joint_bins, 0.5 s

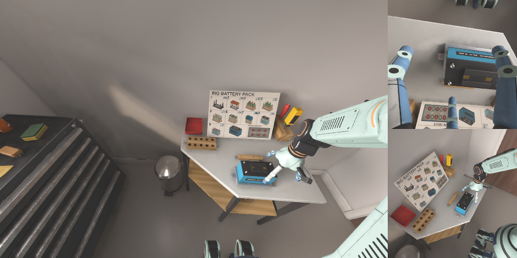R joints 21 9 122 5 41 -93, 345 -135 133, 0 1 -100, 38 92 1, 142, tips 0 -81 147, 71 41 147, -70 40 147. Torso joints 253. Base. Camera 54 215 682, 69 5 -72, 7 -100 0

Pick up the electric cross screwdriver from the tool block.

129 128 128 128 128 127 255 128 128 128 128 128 128 128 128 128 128 128 120 128
